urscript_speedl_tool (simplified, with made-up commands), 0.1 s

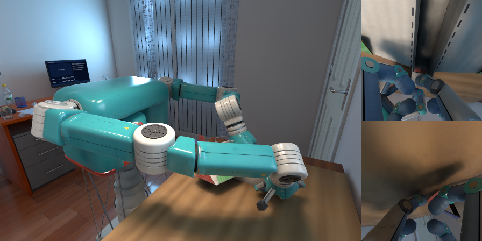R 285 401 458, 30 80 52, 3 -55 83, 5, tips 0 1 123, 20 0 91, 0 19 91, -19 0 91. L 224 361 513, 34 88 -34, -20 42 89, 3, tips 0 -4 121, 20 0 91, 0 -20 91, -19 0 91. Base. Camera 1220, -1 34 94, 100 3 0

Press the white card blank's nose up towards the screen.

right: speedl(in_tool([0.013, 0.015, -0.013, 0.00, 0.00, 0.00]), a=5)
right: rq_move(243)
right: set_thumb([0.000, 0.000, 0.000])
right: set_index([0.000, 0.000, 0.000])
right: set_middle([0.000, 0.000, 0.000])
right: set_ring([0.000, 0.000, 0.000])
left: speedl(in_tool([0.000, 0.000, 0.000, 0.00, 0.00, 0.00]), a=5)
left: rq_move(242)
left: set_thumb([0.000, 0.000, 0.000])
left: set_index([0.000, 0.000, 0.000])
left: set_middle([0.000, 0.000, 0.000])
left: set_ring([0.000, 0.000, 0.000])
set_base([0.000, 0.000, 0.00])
